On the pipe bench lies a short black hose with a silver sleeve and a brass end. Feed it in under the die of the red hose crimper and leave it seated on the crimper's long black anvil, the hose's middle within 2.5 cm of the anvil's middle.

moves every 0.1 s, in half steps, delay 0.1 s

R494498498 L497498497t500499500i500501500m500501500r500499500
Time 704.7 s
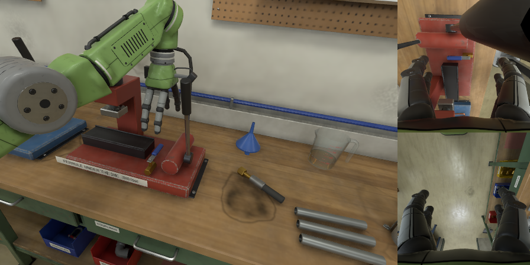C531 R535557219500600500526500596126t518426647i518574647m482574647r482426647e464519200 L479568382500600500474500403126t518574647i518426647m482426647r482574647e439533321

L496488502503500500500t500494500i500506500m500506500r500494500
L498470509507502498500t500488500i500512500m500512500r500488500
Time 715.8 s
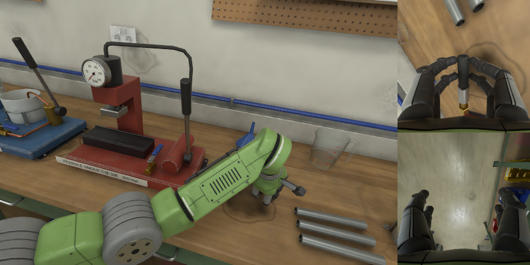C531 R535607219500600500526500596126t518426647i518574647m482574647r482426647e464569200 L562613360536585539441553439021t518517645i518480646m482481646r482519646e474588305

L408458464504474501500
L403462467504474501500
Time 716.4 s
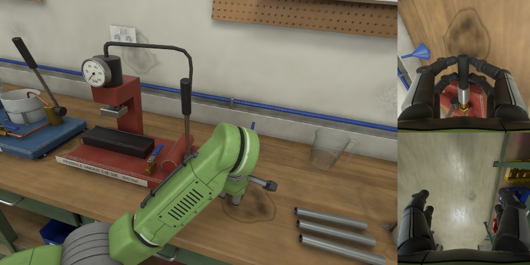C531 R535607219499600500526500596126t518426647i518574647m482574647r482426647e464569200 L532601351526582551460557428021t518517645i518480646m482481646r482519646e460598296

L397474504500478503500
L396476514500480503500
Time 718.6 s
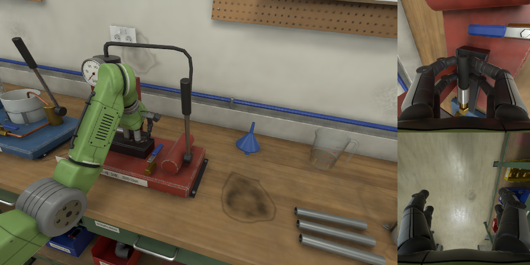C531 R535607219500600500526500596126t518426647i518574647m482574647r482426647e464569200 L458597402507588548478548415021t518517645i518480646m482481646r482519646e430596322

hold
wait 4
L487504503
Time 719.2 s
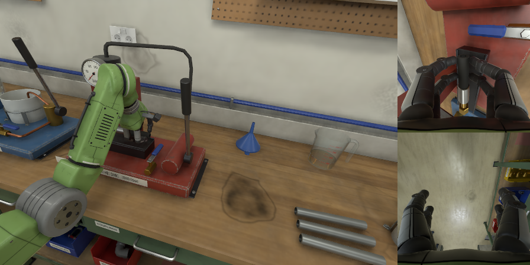C531 R535607219500600500526500596126t518426647i518574647m482574647r482426647e464569200 L458597402507588548478548415021t518517645i518480646m482481646r482519646e430596322

L478512508
L471520513
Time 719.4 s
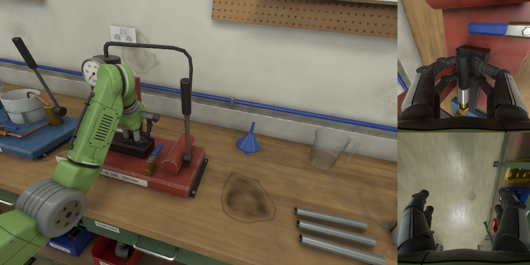C531 R535607219500600500526500596126t518426647i518574647m482574647r482426647e464569200 L456598403507587548478548415021t518517645i518480646m482481646r482519646e430596322

L471524513
L480520509
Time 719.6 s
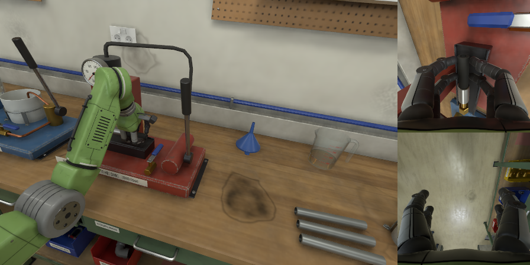C531 R535607219500600500526500596126t518426647i518574647m482574647r482426647e464569200 L454600404507588548478548415021t518517645i518480646m482481646r482519646e428598323

L489516504
hold
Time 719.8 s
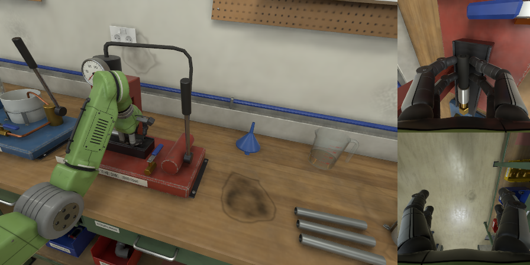C531 R535607219500600500526500596126t518426647i518574647m482574647r482426647e464569200 L452603405508588548478548415021t518517645i518480646m482481646r482519646e427600323

L497500497
Le495482481
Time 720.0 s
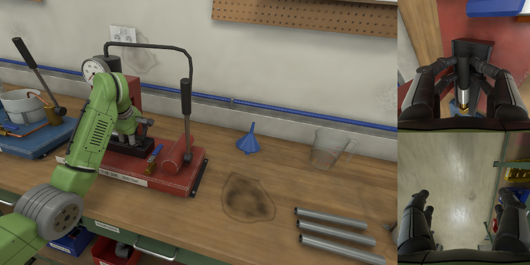C531 R535607219500600500526500596126t518426647i518574647m482574647r482426647e464569200 L452603406507588548478548415021t518517645i518480646m482481646r482519646e427601323

hold
hold
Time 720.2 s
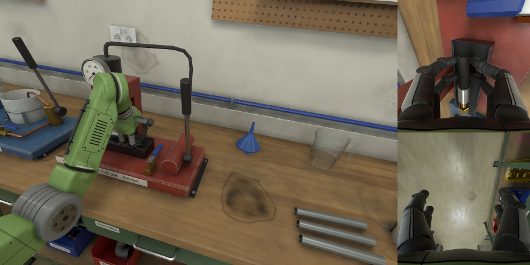C531 R535607219500600500526500596126t518426647i518574647m482574647r482426647e464569200 L452603406507588548478548415021t518517645i518480646m482481646r482519646e427600322

Le498492490
hold
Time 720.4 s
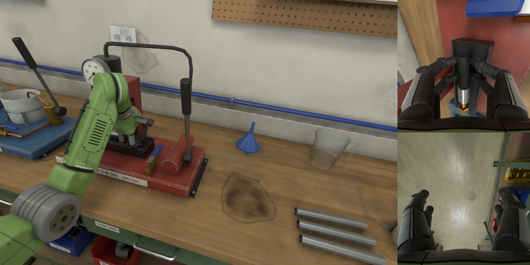C531 R535607219500600500526500596126t518426647i518574647m482574647r482426647e464569200 L452603405507587548478548415021t518517645i518480646m482481646r482519646e426600322

hold
L498498499t500481491i500530486m500530485r500471486
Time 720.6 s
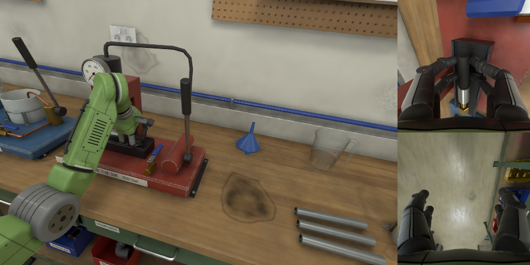C531 R535607219500600500526500596126t518426647i518574647m482574647r482426647e464569200 L452603406507587548478548415021t518517645i518480646m482481646r482519646e426599321

Lt500493498i500511497m500511497r500489497
Lt500501500i500499500m500499500r500501500
L497500497t500501500i500499500m500499500
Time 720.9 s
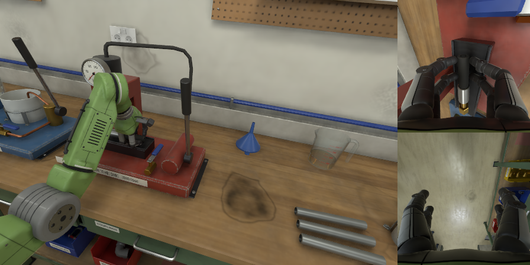C531 R535607219500600500526500596126t518426647i518574647m482574647r482426647e464569200 L452603406507587548478548415022t518518645i518480646m482481646r482519646e426599321

Lt500501499i500499499m500499499r500501499
Lt500502500i500499500m500499500r500502500
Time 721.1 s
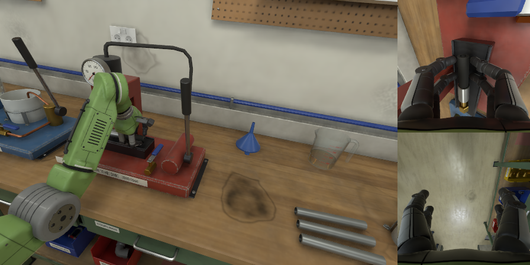C531 R535607219500600500526500596126t518426647i518574647m482574647r482426647e464569200 L452603406507587548478548415026t518519646i518477647m482479647r482520646e426599321

Lt500506500i500496500m500494500r500507500
Lt500512501i500488500m500487500r500515501
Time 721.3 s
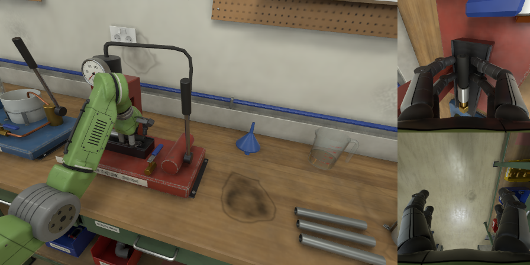C531 R535607219500600500526500596126t518426647i518574647m482574647r482426647e464569200 L452603405507587548478548415028t518520645i518477646m482478647r482520646e426599321

Lt500518501i500482499m500483499r500524500
Lt500521501i500486500m500487500r500528500
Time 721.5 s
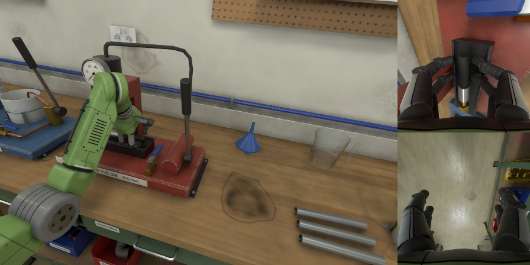C531 R535607219500600500526500596126t518426647i518574647m482574647r482426647e464569200 L452603406507587548478548415039t518525645i518470647m482470647r482523645e426599321

Lt500521501i500493500r500528500
Lt500520501m500497500r500527500
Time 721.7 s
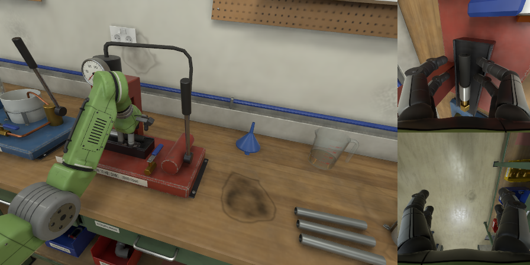C531 R535607219500600500526500596126t518426647i518574647m482574647r482426647e464569200 L452602406507587548478549416055t519531645i518461646m482462647r482530645e426598322

Lt500520501r500527500
Lt500521500r500528499
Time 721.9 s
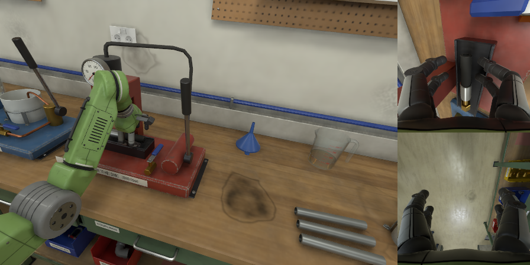C531 R535607219500600500526500597126t518426647i518574647m482574647r482426647e464569200 L452602406507587549478549416057t519533645i518460646m482460647r482532645e426598322

R495498496 Lt500522500r500528499
L496514492t500523500r500529499
Lt500523500r500530499
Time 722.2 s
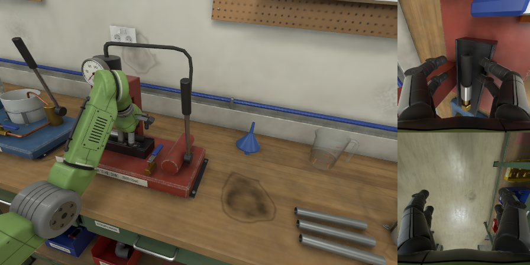C531 R535607219500600500526500596126t518426647i518574647m482574647r482426647e464569200 L452601407507587549478549416059t519535645i518460646m482460647r482534645e427598322

Lt500524500r500530499
Lt499524500r500531499
Lt499525499r500531499
L497514487t499525499r500532499
